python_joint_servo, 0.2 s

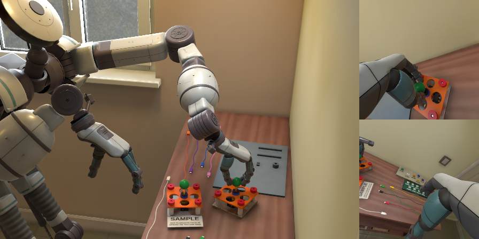R joints 83 65 -29 126 -113 99 -135, 618 -330 319, 0 0 -100, 100 0 0, 119, tips 21 -14 152, 30 130 154, 6 130 155. L joints 128 27 -116 93 63 -78 107, 840 103 108, 1 1 -100, -82 -57 -1, 25, tips 21 -36 153, 34 -82 155, 9 -81 154. Torso joints 464. Base. Camera 1216 -1279 1059, -35 82 -45, 92 40 1
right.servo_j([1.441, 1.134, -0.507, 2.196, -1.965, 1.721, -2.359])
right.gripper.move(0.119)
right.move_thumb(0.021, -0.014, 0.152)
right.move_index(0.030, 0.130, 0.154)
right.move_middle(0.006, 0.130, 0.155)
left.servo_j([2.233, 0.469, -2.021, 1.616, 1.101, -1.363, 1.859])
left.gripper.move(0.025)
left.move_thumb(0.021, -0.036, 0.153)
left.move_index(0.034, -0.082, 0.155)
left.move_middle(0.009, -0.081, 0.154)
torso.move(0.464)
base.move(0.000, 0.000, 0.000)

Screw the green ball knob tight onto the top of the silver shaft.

left.servo_j([2.233, 0.479, -2.019, 1.623, 1.098, -1.352, 1.854])
left.gripper.move(0.010)
left.move_thumb(0.024, -0.062, 0.145)
left.move_index(0.032, -0.068, 0.151)
left.move_middle(0.008, -0.068, 0.149)
